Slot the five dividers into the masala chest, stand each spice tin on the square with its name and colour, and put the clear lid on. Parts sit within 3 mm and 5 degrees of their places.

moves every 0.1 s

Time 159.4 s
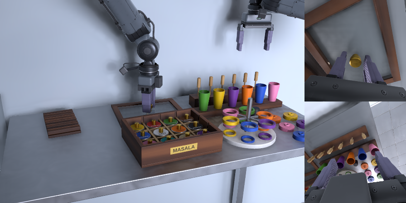C521 R590568551500600500600500508094e652538491 L493615518500600500529500596042e461498468

L500500500500500500460
L501500501500500500460
hold
L500500500
L499500500500500500474
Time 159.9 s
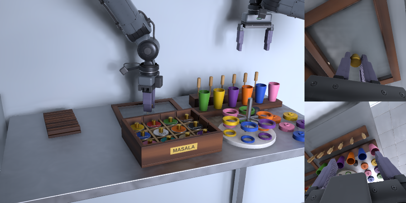C521 R590568551500600500600500508094e652538491 L493615518500600500529500596025e461499468

hold
hold
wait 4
L500488500
L500475500
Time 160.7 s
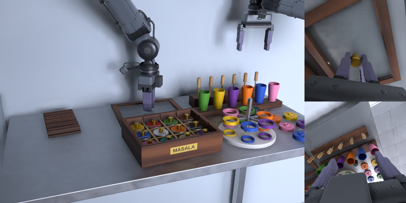C521 R590568550500600500600500508094e652538491 L493613518500600500529500596025e461497468

L499461501
L500453498
L504458484500499500500
L509470468
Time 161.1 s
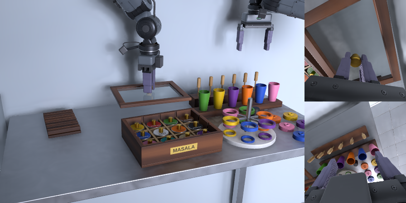C521 R590568551500600500600500508094e652538491 L494595515500600500528500596025e455485465

L513485456500499500500
L514495451500498500500
L514499448
L514499448499498500500
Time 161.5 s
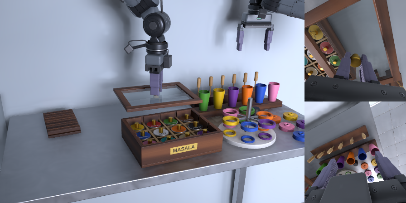C521 R590568550500600500600500508094e652538491 L500591494500600500526500597025e451474459

L514499449
L514500449500498499500
L513501451
L512503455500499500500
